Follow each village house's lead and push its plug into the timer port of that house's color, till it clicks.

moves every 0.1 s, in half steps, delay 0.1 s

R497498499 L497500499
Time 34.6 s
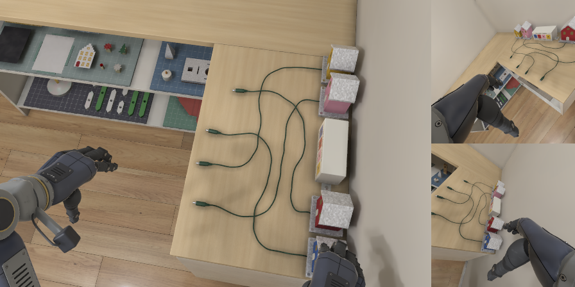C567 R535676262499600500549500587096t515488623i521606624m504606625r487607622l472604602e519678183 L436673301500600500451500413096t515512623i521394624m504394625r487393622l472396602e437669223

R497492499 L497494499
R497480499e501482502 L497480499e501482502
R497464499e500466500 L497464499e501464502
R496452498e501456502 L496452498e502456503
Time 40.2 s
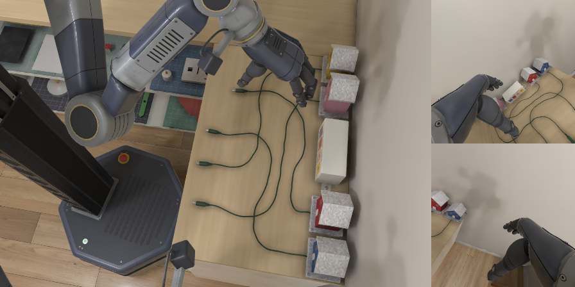C567 R498658238500600501594500466096t515488623i521606624m504606625r487607622l472604602e418660241 L521655343500600500406500534096t515512623i521394624m504394625r487393622l472396602e443651329

hold
hold
hold
hold
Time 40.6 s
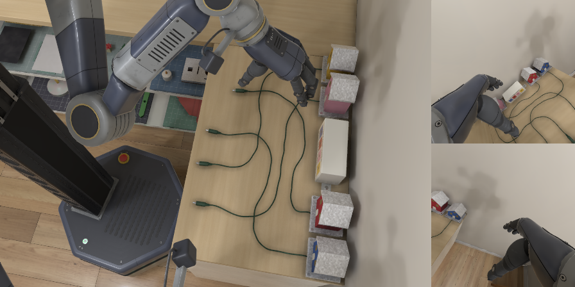C567 R498658238500600501594500466096t515488623i521606624m504606625r487607622l472604602e418660241 L521655343500600500406500533096t515512623i521394624m504394625r487393622l472396602e443651329

Lm500502500
Li498500500m500519499r500511501l500502501
Li496500500m500544485r500542494l502524507
Li495500500m501555462r502564467l506554496
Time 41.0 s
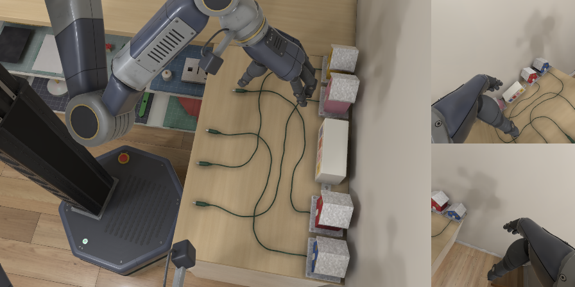C567 R498658238500600501594500466096t515488623i521606624m504606625r487607622l472604602e418660241 L521655343500600500406500533092t515512623i519394624m504415623r487409622l472402605e443651329

Lm502542456r503552448l507562468
Li498500500m502519468r502523455l504538454
Lm501504487r501503475l502512462
Lm501501494l500500484
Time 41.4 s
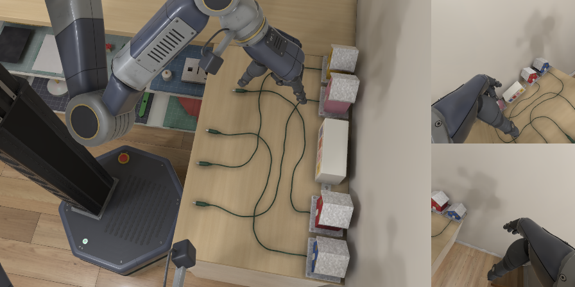C567 R498658238500600501594500466096t515488623i521606624m504606625r487607622l472604602e418660241 L521655343500600500406500533072t515512623i516395624m506456579r490460570l478461565e443651329

Lm500500495r500500498l501500495
Lr500500498e510516513
Lr500500499e525538535
L500500504l500500499e533550549
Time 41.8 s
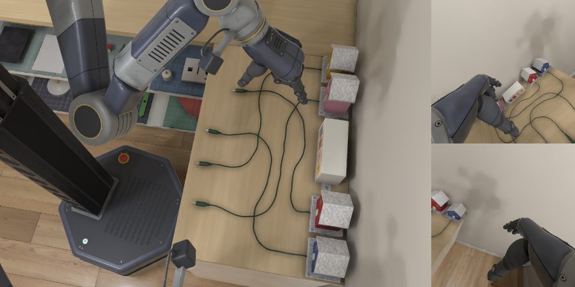C567 R498658238500600501594500466096t515488623i521606624m504606625r487607622l472604602e418660241 L521655343500600500406500533072t515512623i516395624m506456574r490460566l479461560e446655333

Le534546553
Le532540554
Le532536554
Le532530552
